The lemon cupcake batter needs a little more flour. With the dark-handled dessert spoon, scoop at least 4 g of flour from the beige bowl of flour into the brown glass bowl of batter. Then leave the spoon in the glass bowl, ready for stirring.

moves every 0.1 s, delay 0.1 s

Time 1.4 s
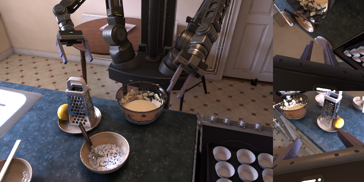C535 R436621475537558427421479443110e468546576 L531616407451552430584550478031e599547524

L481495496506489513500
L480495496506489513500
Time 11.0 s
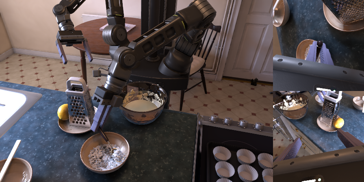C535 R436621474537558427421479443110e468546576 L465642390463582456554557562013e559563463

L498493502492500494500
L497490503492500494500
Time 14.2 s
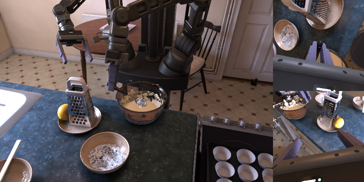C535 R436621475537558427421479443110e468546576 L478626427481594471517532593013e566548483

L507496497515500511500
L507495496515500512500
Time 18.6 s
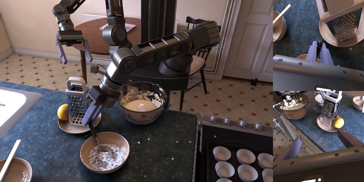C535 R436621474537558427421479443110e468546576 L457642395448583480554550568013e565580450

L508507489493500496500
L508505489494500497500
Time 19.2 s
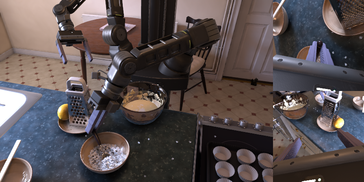C535 R436621475537558427421479443110e468546576 L461643388453583470557554562013e565578451

L504497495494500497500
L503498495492500496500
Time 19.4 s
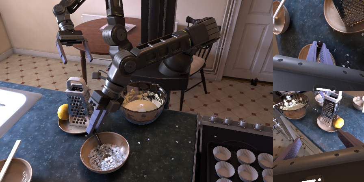C535 R436621475537558427421479443110e468546576 L461643387455583468558555560013e565578452

L502498498491499495500
L501496501491499494500
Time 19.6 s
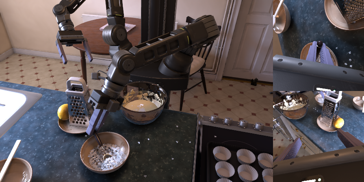C535 R436621474537558427421479443110e468546576 L462642386458582461560557556013e563575454

L500493503491500494500
L499491505491500495500
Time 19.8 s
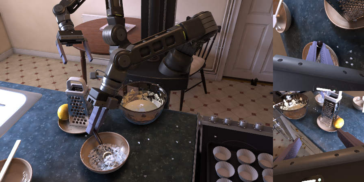C535 R436621475537558427421479443110e468546576 L462641386462581455563558552013e562572456

L498487507492500496500
L497486509494500496500
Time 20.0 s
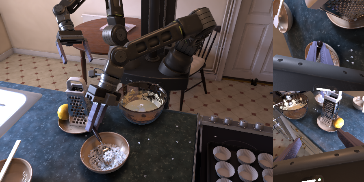C535 R436621475537558427421479443110e468546576 L461639388465579450565559548013e560569458

L499491506
L500496502
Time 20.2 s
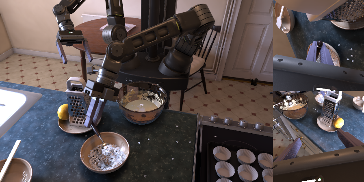C535 R436621475537558427421479443110e468546576 L461637389467579448566559547013e559568459

hold
hold
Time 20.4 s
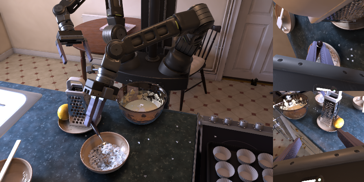C535 R436621474537558427421479443110e468546576 L461636389467579448566559547013e559568459

hold
hold
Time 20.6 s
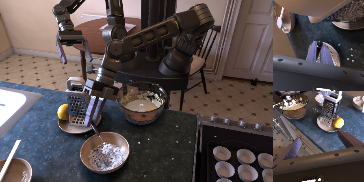C535 R436621475537558427421479443110e468546576 L461636389467579448566559547013e559568459

hold
hold
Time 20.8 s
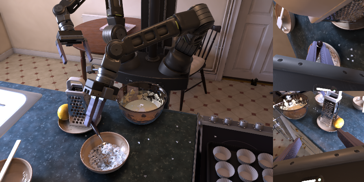C535 R436621475537558427421479443110e468546576 L460637389467579448566559547013e559568459

hold
L501499501499500500500
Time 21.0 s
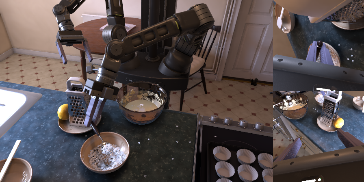C535 R436621475537558427421479443110e468546576 L460637389467579448566559547013e559568459

hold
hold
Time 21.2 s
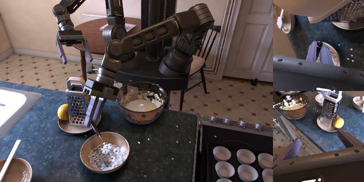C535 R436621475537558427421479443110e468546576 L460637389467578448566559546013e559568459

hold
hold
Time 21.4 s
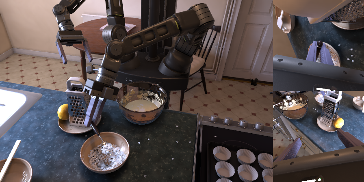C535 R436621475537558427421479443110e468546576 L460637389467578448566559546013e559568459

hold
hold
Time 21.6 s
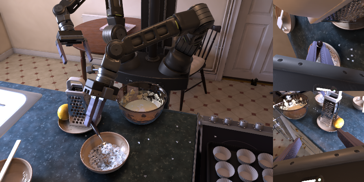C535 R436621475537558427421479443110e468546576 L460637389467578448566559546013e559568459

hold
hold
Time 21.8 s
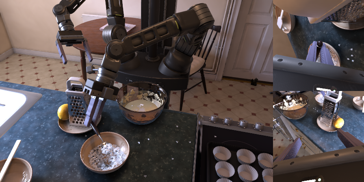C535 R436621475537558427421479443110e468546576 L460637389467578448566559546013e559568459

hold
hold
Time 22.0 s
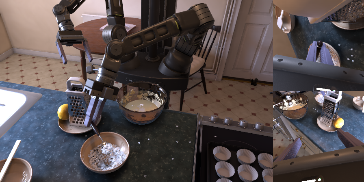C535 R436621475537558427421479443110e468546576 L461637389467578448566559546013e559568459

hold
hold
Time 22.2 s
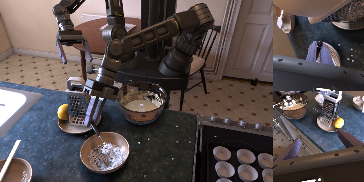C535 R436621475537558427421479443110e468546576 L461637389467578448566559546013e559568459

L506494502500498500500
L510489504500495500500
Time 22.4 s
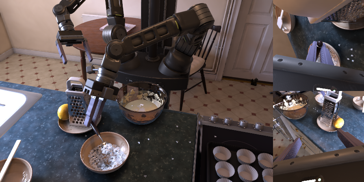C535 R436621474537558427421479443110e468546576 L461636389467578447565559547013e560567460

L512486510501493500500
L511486516501491500500
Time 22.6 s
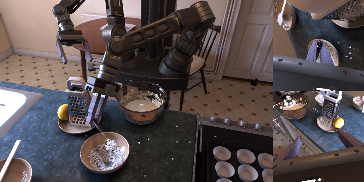C535 R436621475537558427421479443110e468546576 L464633391470579446563559551013e560565462

L510485521501489499500
L508485525501489499500
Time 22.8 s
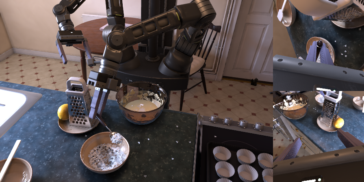C535 R436621475537558427421479443110e468546576 L466630395475579444558558556012e560562465

L508486527501488499500
L508488528501488499500
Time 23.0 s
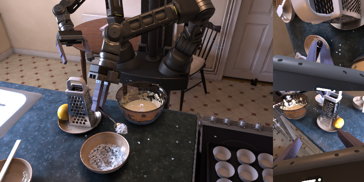C535 R436621475537558427421479443110e468546576 L467627401480580443553558562012e560559468

L507489529501488500500
L508491529501488500500
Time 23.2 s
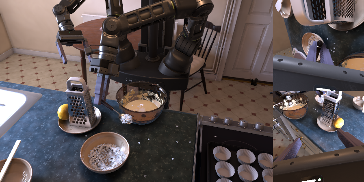C535 R436621475537558427421479443110e468546576 L469624408485580442547557567012e559557471

L508493529501488499500
L508496528502488499500e491491514
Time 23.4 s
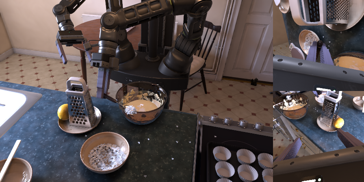C535 R436621475537558427421479443110e468546576 L470623414491580441541557571012e558555473

L509500527502488499500e491489518
L511504526502489500500e493492516
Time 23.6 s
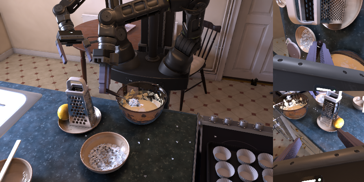C535 R436621475537558427421479443110e468546576 L472623420497581442534555576012e555552478

L510507520504492502500
L509509514508495505500
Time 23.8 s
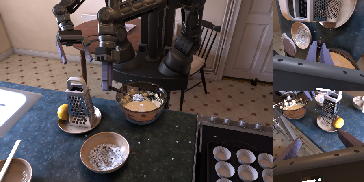C535 R436621475537558427421479443110e468546576 L474625425500583444528554579012e556551480

L508506509512497508500
L507503505514499510500
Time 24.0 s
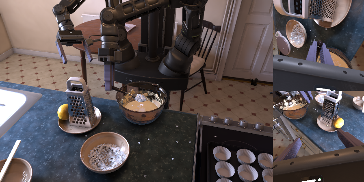C535 R436621475537558427421479443110e468546576 L476626427496587451523548584012e559551480

L506500502515500511500
L506498501515501511500
